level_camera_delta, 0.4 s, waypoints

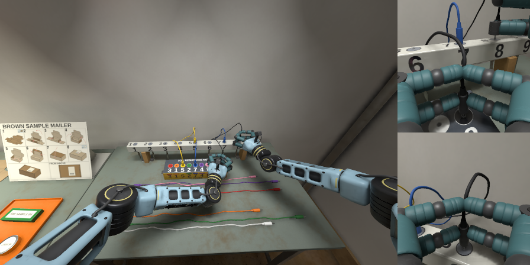R 213 419 571, -40 -3 91, 91 0 40, 0, tips 19 -5 108, 19 7 108, -19 11 107, -19 -11 107. L 116 490 473, 34 -1 94, 94 3 -34, 0, tips 19 5 108, 19 -7 108, -19 -11 107, -19 10 107. Base. Camera 1394, 0 59 81, 100 0 0

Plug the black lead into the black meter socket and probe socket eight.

R500511500500500500500t500511491i500483485m500485488r500515488 L500512500500500500500t500489491i500516486m500515488r500485488 B500500500
